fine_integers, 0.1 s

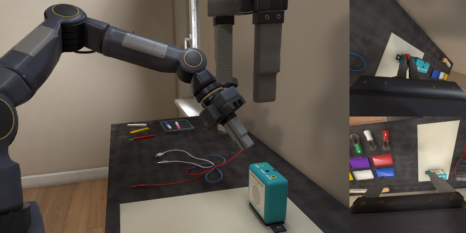R 446 8 316, 0 0 -100, 0 100 0, 110. L 571 293 118, 42 -50 -75, 28 -72 64, 5. Camera 310 -333 379, 16 95 -28, 98 -18 -5
44553,795,31579,17,-31388,18,11000,57095,29254,11844,24096,5502,4261,504

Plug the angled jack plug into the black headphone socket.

44557,779,31544,14,-31404,9,11000,56905,26924,13589,22380,5942,5043,24
